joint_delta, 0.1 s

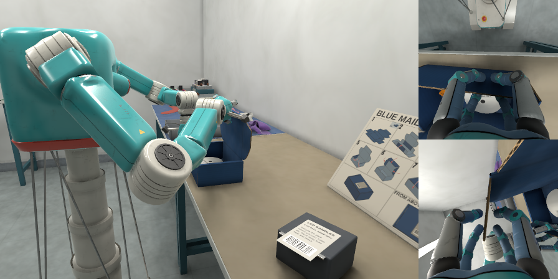R joints 33 42 -41 117 57 -24 -121, 475 -45 1052, 49 86 -15, -79 36 -50, 30, tips 0 -22 123, 22 0 123, 0 22 123, -21 0 123. L joints 53 30 -65 105 62 -87 33, 371 65 855, -1 -14 -99, -69 71 -9, 16, tips 0 15 120, 15 0 120, 0 -14 119, -14 0 119. Torso joints 495. Base. Camera 166 -933 1229, 26 92 -29, 96 -28 0

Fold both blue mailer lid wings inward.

R470531532565494467544505t500497500i503500500m500503500r497500500 L519507517526520474518516t500508503i508500503m500491503r491500503 B500500500
